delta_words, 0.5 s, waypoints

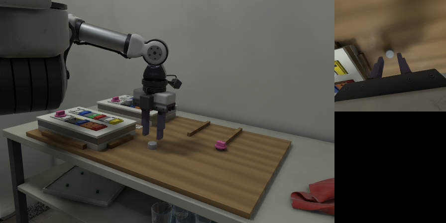R -28 276 752, 0 100 0, 85 0 -53, 38. Base. Camera 339, 1 27 96, 100 -5 0

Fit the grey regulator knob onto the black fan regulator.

R left 1 down 27 away 2 close 38
